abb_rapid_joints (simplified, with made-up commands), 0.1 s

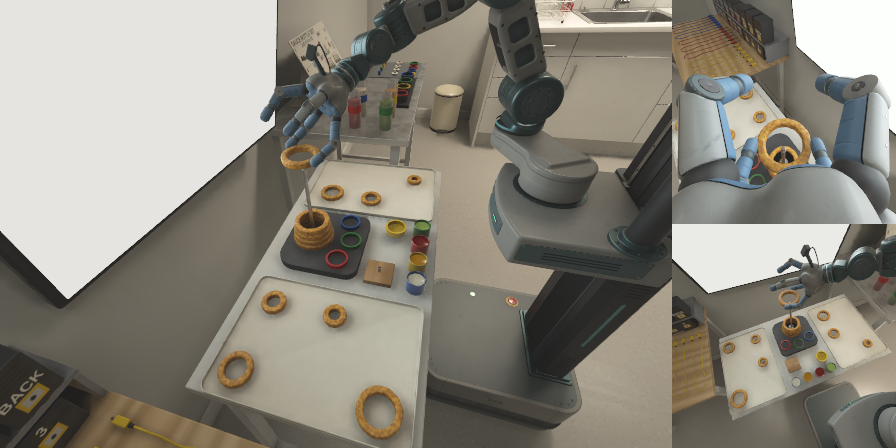R joints 62 -75 22 98 -36 5 115, 635 168 334, 51 72 -47, 39 -68 -62, 118, tips 0 -65 157, 65 0 158, 0 72 158, -72 0 157. Torso joints 582. Base. Camera 351 716 632, 25 -69 -67, -96 -29 -6
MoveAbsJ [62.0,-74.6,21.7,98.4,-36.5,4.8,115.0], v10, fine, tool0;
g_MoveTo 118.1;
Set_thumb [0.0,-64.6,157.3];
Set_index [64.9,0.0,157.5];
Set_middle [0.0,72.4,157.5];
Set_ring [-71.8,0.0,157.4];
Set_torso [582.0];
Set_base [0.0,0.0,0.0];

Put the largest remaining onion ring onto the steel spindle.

MoveAbsJ [62.4,-74.9,23.5,100.0,-36.3,2.1,113.0], v80, fine, tool0;
g_MoveTo 103.0;
Set_thumb [0.0,-65.4,157.4];
Set_index [65.9,0.0,157.6];
Set_middle [0.0,66.6,158.2];
Set_ring [-66.0,0.0,158.1];
Set_base [0.1,0.0,0.0];
